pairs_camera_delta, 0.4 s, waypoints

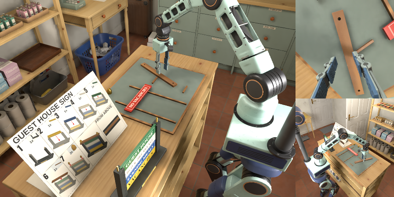R 81 -171 1396, 2 75 66, -76 44 -48, 46. Base. Camera 860, -1 -75 -66

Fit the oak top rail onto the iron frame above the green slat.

position x=+1 y=+33 z=+2 rotation rx=-0.1 ry=+0.0 rz=+0.0 | base forward=+0 left=+0 turn_left=+0.0
